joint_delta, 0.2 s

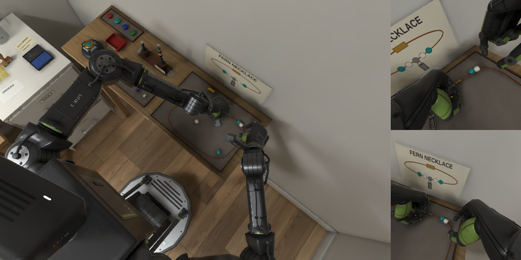R joints 46 45 -47 106 43 -59 55, 563 -157 959, 14 38 -91, 99 0 15, 14, tips 15 26 124, 15 67 125, 6 43 75, -10 40 66, -22 39 60. L joints 94 12 -117 82 59 -41 86, 571 -40 901, -4 -20 -98, -99 16 1, 0, tips 17 -37 106, 19 -52 108, 6 -44 66, -10 -41 59, -22 -40 53. Torso joints 444. Base. Camera 244 -186 1795, 23 20 -95, 65 -76 -1

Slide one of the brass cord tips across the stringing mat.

R499500500500499501500501t500500500i500500500m500500500r500500500l500500500 L491501511498493493496500t501497499i500502499m500499500r500500500l500500501 B500500500
